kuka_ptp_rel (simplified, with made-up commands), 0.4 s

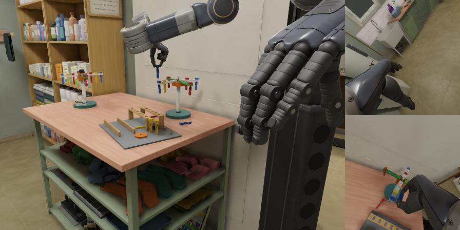R joints 18 73 75 85 -99 -76 68, 207 -654 1097, 7 -20 -98, -95 -31 -1, 8, tips 15 31 124, 15 63 125, 7 45 65, -10 42 58, -22 41 53. L joints -59 -55 117 128 77 -93 -6, 284 405 1129, 0 0 -100, -100 0 0, 96, tips 15 12 123, 21 -106 124, 4 -106 125, -13 -107 122, -28 -104 102. Torso joints 699. Base. Camera 486 626 1215, -26 -92 -28, -96 27 0

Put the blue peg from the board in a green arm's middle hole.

R: PTP_REL {A1 17.28, A2 3.99, A3 -0.62, A4 -13.76, A5 -0.76, A6 2.75, A7 -0.90}
R: GRIP(0.0)
L: PTP_REL {A1 -0.01, A2 0.05, A3 -0.07, A4 -0.01, A5 -0.09, A6 0.02, A7 -0.02}
